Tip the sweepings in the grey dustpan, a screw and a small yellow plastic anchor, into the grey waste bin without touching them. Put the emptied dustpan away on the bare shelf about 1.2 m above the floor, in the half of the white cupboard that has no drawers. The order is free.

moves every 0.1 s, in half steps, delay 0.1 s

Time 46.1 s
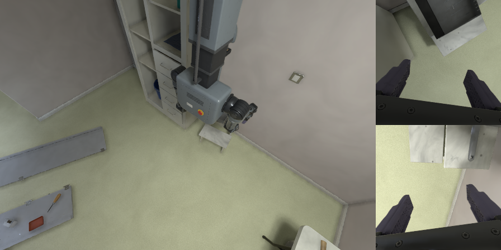C557 R657837491495599509530493595094e596768424 L562814544514599499529495404094e495772478

hold
B504499506
B515498521
B527497538
B534497549
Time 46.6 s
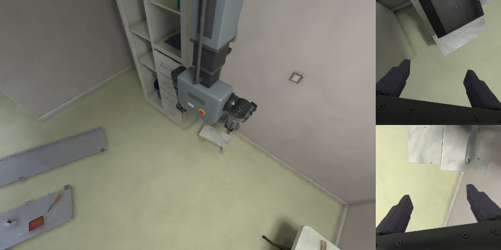C557 R657837498494599509526493596094e598768428 L560815547514599499533494406094e496772479

B534497549
B527497538
B514498520
hold
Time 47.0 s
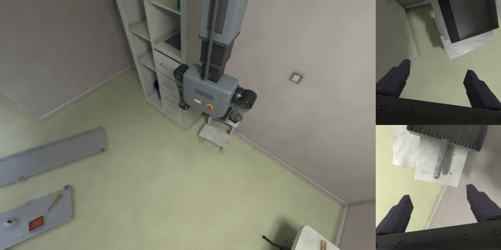C557 R658837526494599508513493599094e608768447 L555814561514599501545495411094e500772484

hold
hold
hold
hold
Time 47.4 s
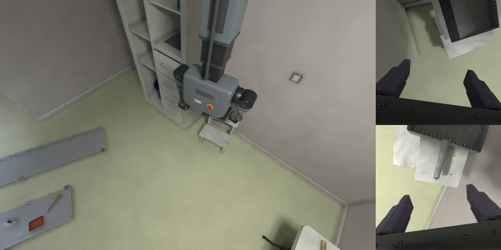C557 R657837525493599508513493599094e608768448 L555814560514599501545495411094e500772484

hold
R498500500501502504471
R498498502502506510500
R499498504504508518500
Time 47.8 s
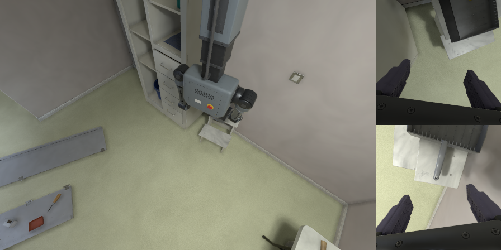C557 R657837525491599509514492599094e608768448 L555814560514599501545495411094e500772484

R497498503507512521500
R495496503507514525500
R493496504506516529500
R495494507507516531500
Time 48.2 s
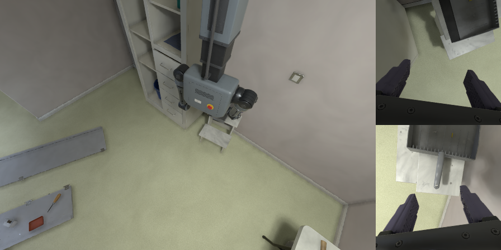C557 R656836526475596515525491596066e605765455 L555814560514599501545495411094e500772484

R495494507509516531500
R495494505509516531500
R495494505507516531500
R495492507507516531500
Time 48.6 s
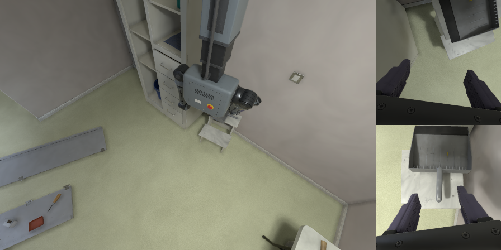C557 R655835527456586525539493592065e607761464 L555814560514599501545495411094e500772484

R495492507509516531500
R497494507508516527500
R497494505505512523500
R499496504504510518500
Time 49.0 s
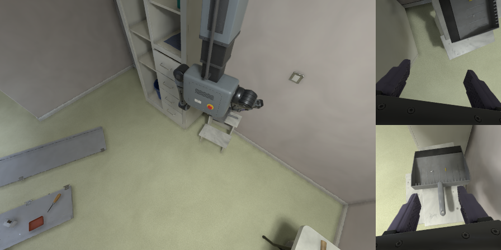C557 R654833529442573536551498586065e612757470 L555814560514599501545495411094e500772484

R500496502503506512500
R500498500501502506500
R500500500500502502500
hold
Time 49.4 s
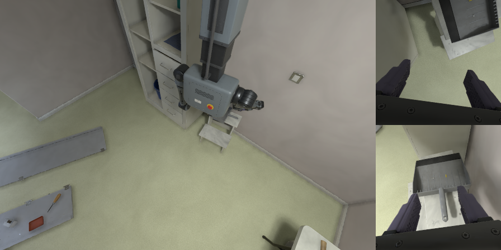C557 R654833529437567540554500584065e616755472 L555814560514599501545495411094e500772484

hold
R500504500 L500502500
R500512500e500512500 L500512500e500512500
R500524500e500526500 L500526500e500526500
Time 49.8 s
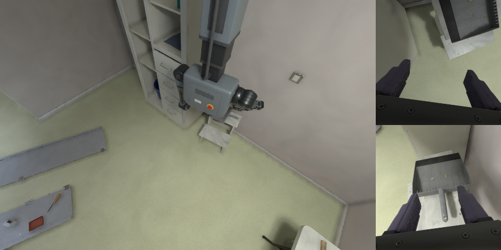C557 R654833529438567540554500584065e616755472 L555815560514599501545495411094e500772484

R500536498e500538500 L500536500e500536500
R500546498e504540499 L500544500e502540498
R500552500e508542498 L500552500e502542498
R500546502e504542499 L500546500e502542498
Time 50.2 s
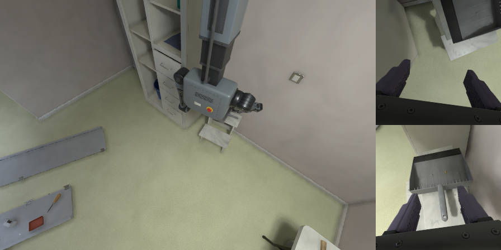C557 R654842529438567540554500584065e616762472 L555824560514599501545495411094e500779484

R500540500e500542500 L500540500e500542500
R500538500e498542500 L500540500e498540500
R500540500e500540500 L500540500e500540500
R500540500e502540500 L500540500e500540500
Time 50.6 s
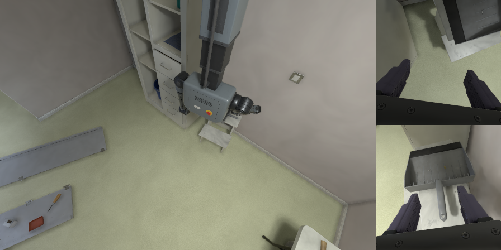C557 R654852529438567540554500584065e617771472 L555833560514599501545495411094e501788484

R500540500e500540500 L500540500e500540500
R500540500e500540500 L500538500e500540500
R500538500e500540500 L500538500e500540500
R500538500e500540500 L500538500e500540500
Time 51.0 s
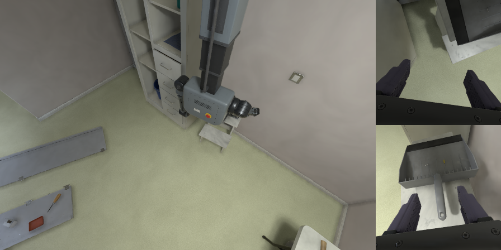C557 R654861529438567540554500584065e617780472 L555842560514599501545495411094e501797484

R500538500e500540500 L500538500e500540500
R500540500e500540500 L500540500e500540500
R500536500e498540500 L500536500e498540500
R500526500e493540504 L500526500e497540505
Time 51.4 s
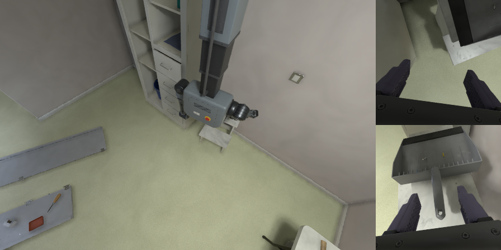C557 R654870529438567540554500584065e617789471 L555851560514599501545495411094e501806483

R500512500e493524504 L500512500e497524503
hold
hold
hold
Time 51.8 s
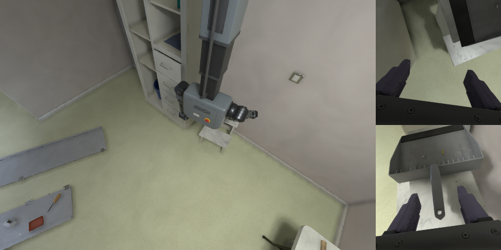C557 R654872529438567540554500584065e615794472 L555853560514599501545495411094e500811484

hold
R489512504
R478524513
R465534520
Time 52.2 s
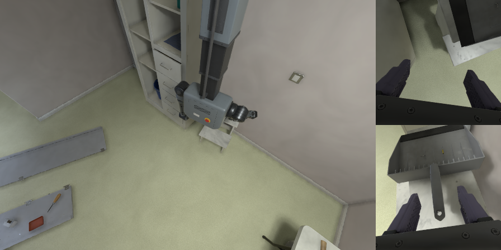C557 R653873530438567540554500584065e615794472 L555853560514599501545495411094e500811484

R460542523
R461540521
R469532517
R476526513
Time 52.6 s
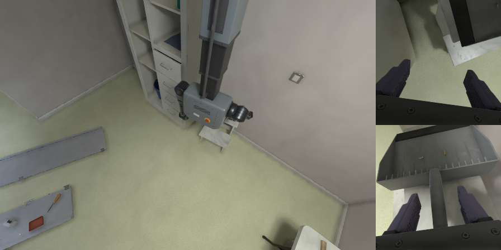C557 R644882534437567540554500584065e615794472 L555853560514599501545495411094e500811484

R482520510
R489510506
hold
hold
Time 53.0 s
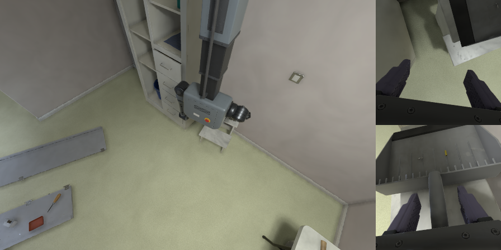C557 R641885536438567540554500584065e617794472 L555853560514599501545495411094e500811484

R500500500502500500460
R500500498500500500460
R500500498500500500460
R500500500500500500460
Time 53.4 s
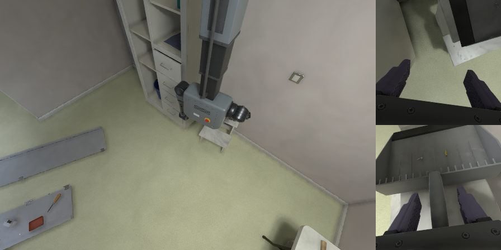C557 R641885536438567540554500584056e616794472 L555853560514599501545495411094e500811484

R500502500500500500460
R500500500500500500466
hold
hold
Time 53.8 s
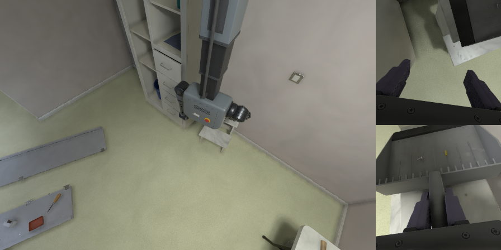C557 R641885536438567541555500584026e616794472 L555853560514599501545495411094e500811484

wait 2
R500500502
Re510492506
Re513488512
Re513488514
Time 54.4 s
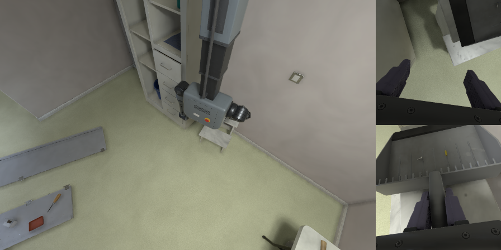C557 R641885536438567540554500584026e617793473 L555853560514599501545495411094e500811484

Re517486515
Re523484511
Re529484510
R502502500e535482509
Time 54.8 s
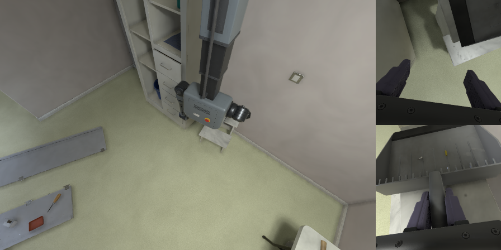C557 R641885536438567540554500584026e620790476 L555853560514599501545495411094e500811484

Re538482506
R500496498500500502500e531484503
R500484498503500505500e513490503
R498464498506500509500e495494507
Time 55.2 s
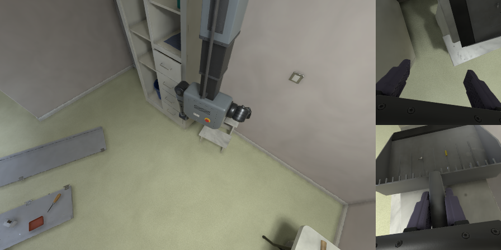C557 R641885536437567540554500584026e627786477 L555853560514599501545495411094e500811484

R496448499507500513500
R493440497507500513500
R490438492506500509500
R490446490504500507500
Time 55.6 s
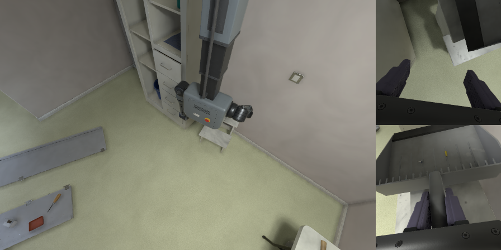C557 R640874535433560543554500584026e624785479 L555853560514599501545495411094e500811484

R490460494504500507500
R495474497
R498486498
hold
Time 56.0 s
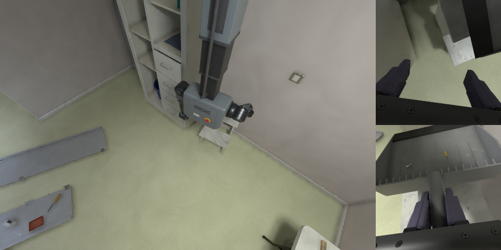C557 R639866534432558544554500584026e619788479 L555853560514599501545495411094e500811484

L500500500
hold
E494498
R502498502503500503500 E475492
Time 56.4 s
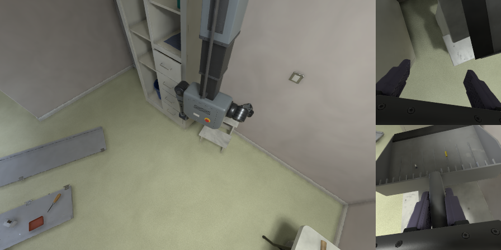C557 R638866534431558544554501584026e618788479 L555853560514599501545495411094e500811484

E445483
R500498500 E412472
E384463
E364456
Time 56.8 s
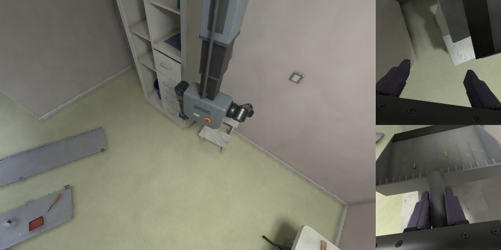C557 R639866534431557544554500584026e619788478 L555853560514599501545495411094e500811484

E355453
E359455
E374460
E400468
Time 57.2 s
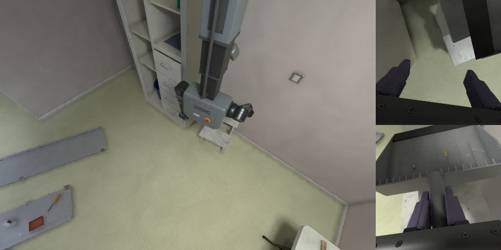C557 R639866534431557544554500584026e619788478 L555853560514599501545495411094e500811484

E434479
hold
hold
hold
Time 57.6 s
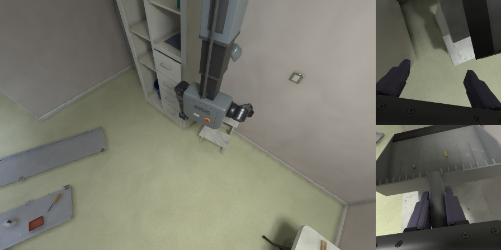C557 R638866534431557544554500584026e619788478 L555853560514599501545495411094e500811484

hold
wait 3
B500497499
B500488495
B499476490
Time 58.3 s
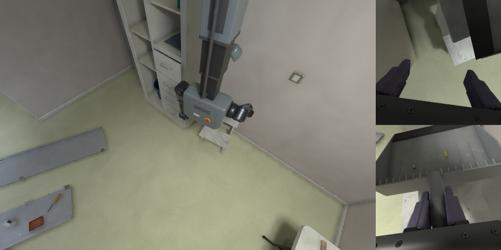C557 R639866534431557545554500584026e619788478 L555853560514599501545495411094e501811484

B499465486
B499455482
B498447479
B498441476
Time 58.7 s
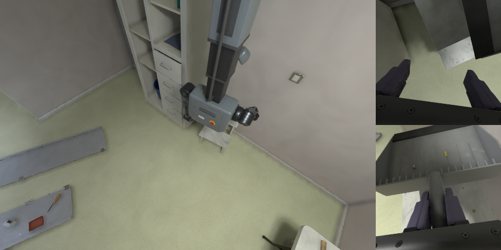C557 R654866522433557547558500582026e632788467 L572853552514599501541495409094e514811478

B498438475
B498436474
B498436474
B498439475
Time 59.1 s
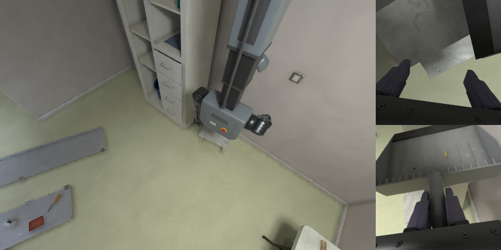C557 R683866498437557552564500577026e657788446 L603853534514599500534495406094e539811465

B498445478
B498452481
B499460484
B499470488
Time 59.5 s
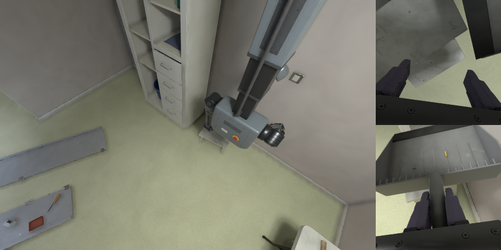C557 R707866474441557557569500572026e677788424 L630853516514599498527495404094e562811452

B500482492
B500492496
B500493497
B500485494
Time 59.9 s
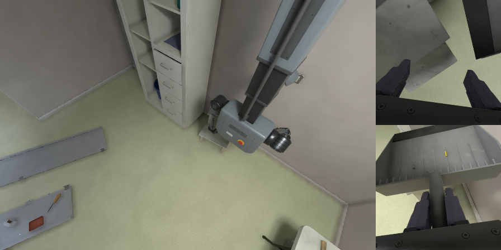C557 R716866465442557558571500570026e685788415 L640853508514599498525495403094e570811446

B500472489
B500460483
B499450479
B499443477
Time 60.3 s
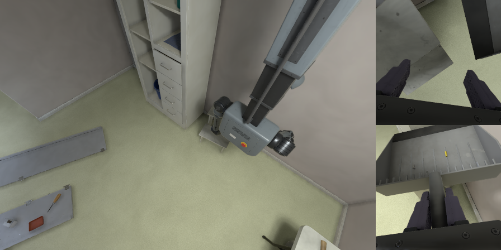C557 R725866455444557560573500568026e693788406 L650853501514599498522495402094e579811440

B499438476
B499436474
B499437474
B499439475
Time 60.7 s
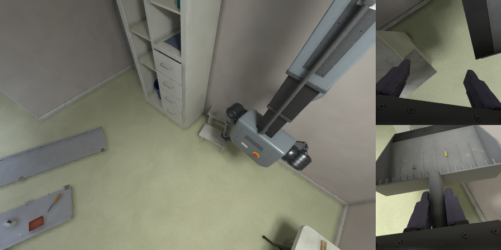C557 R748866426449557564578500562026e712788380 L677853478514599497514495401094e601811423

B499443476
B499450479
B499459483
B499469487
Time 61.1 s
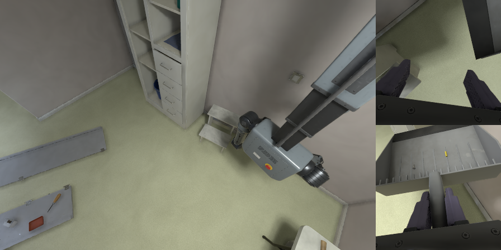C557 R768866397454557568583500556026e728788354 L701853454514599496507495400094e621811405

B500480491
B500491496
hold
hold
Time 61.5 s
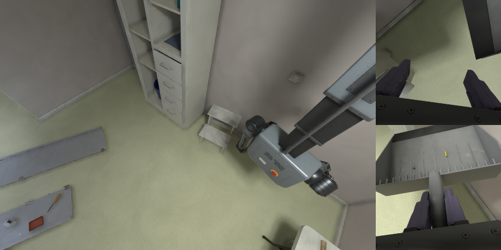C557 R775866385456557569584500554026e734788344 L710853444514599495504495400094e628811398

hold
hold
hold
hold
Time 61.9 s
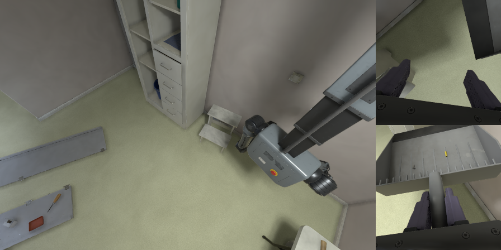C557 R774866387455557569584500554026e734788344 L709853445514599495504495400094e628811398

hold
R504502493502504501500
R510504483502510501500
R516508472500516502500
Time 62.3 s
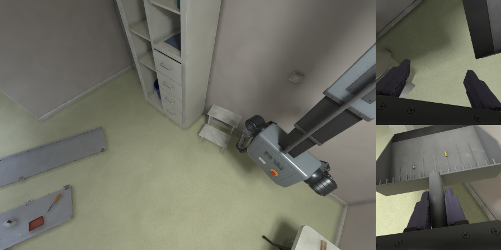C557 R775866386456557569585500553026e734788344 L709853445514599495504495400094e628811398

R518510463501520504500
R524514453503526503500
R530516445502530501500
R533518439500532502500
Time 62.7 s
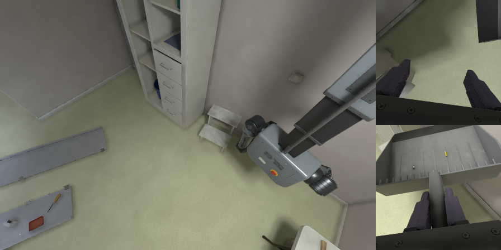C557 R779869378467557576592501539026e733790342 L709853445514599495504495400094e628811398

R534520436501534504500
R536520436501534504500
R538518435502534501500
R536518436502534501500
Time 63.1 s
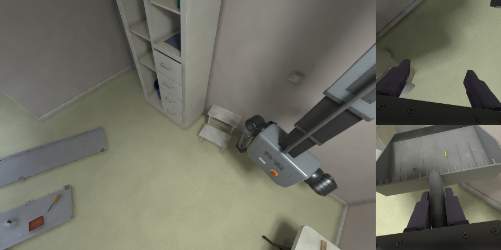C557 R787873364487557581599503514026e735790339 L709853445514599495504495400094e628811398

R534520434501536504500
R535520434501534504500
R535520432502534501500
R537518431502534501500
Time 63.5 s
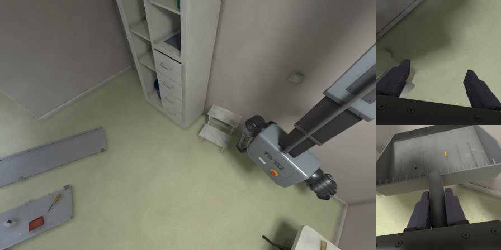C557 R794878349508557582599505486026e741788336 L709853445514599495504495400094e628811398

R535520432500534502500
R535520434500534502500
R536518436502536501500
R537512442502536501500
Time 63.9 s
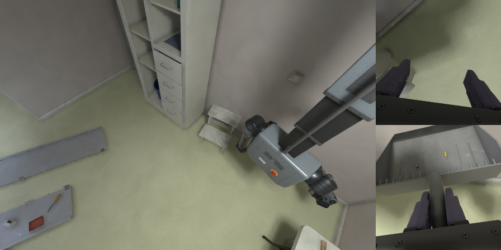C557 R802883334529557577592507460026e748786330 L709853445514599495504495400094e628811398

R542508451500534500500
R545502466500534500500
R548496478501534498500
R551492488501534498500
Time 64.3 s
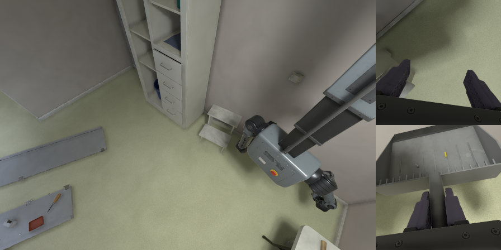C557 R811885323548558565577507436026e755781325 L709853445514599495504495400094e628811398

R551490490500534498500e527462510
R551488492500534498500e514468525
R548490493500534500500e497482538
R548490493500534498500e482496545
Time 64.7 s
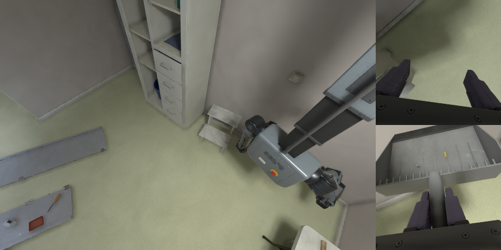C557 R823884321565559549557506418026e761773327 L709853445514599495504495400094e628811398

R550490492499534496500e479504540
R550488492499532496500e482504529
R550486492499532496500e486504518
R551488492499534496500e490502511
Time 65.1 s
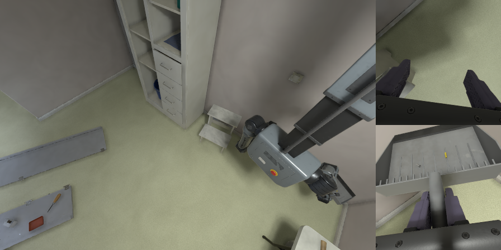C557 R833882319575559529532505406026e758772335 L709853445513599495504495400094e628811398

R549490490500534498500e495504505
R547488491500534498500e497504505
R547488491499534496500e497506497
R541490490499534496500e497512495
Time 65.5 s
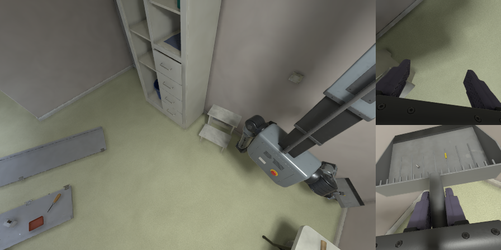C557 R844880316580559507505505400026e757772337 L709853445513599495504495400094e628811398

R530494489499532496500e494516491
R510498491503532495500e491518498
R491502490505534495500e484520504
R471512491506532492500e476524510
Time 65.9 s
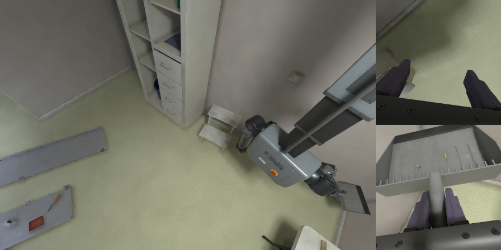C557 R850878314580558485478505403026e756774336 L709853445514599495504495400094e628810398

R458514488506532492500e476524512
R450518487506532492500e475522514
R448516488508532492500e475522514
R446518488508532492500e474522512
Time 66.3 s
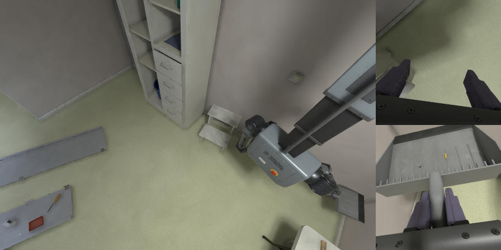C557 R842882311576556467454511412026e751778339 L709853445513599495504495400094e628810398

R448516488508532492500e475522508
R450518489508532492500e477522506
R452516489507530494500e480520503
R456514490505524495500e483518504
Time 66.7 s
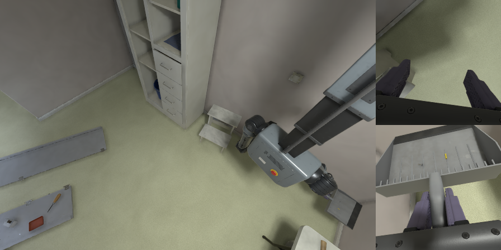C557 R830886309569555453434520428026e745781341 L709853445513599495504495400094e628810398

R466510494505520495500e484516504
R476508493503516497500e486514503
R485502496501510498500e490512502
R493500498e494510501
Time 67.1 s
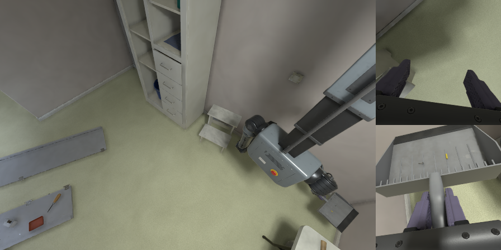C557 R822889307561556444423525441026e742783342 L709853445513599495504495400094e628810398

R498498499497500497500e498510500
Re498508500
hold
R502498500498500499500
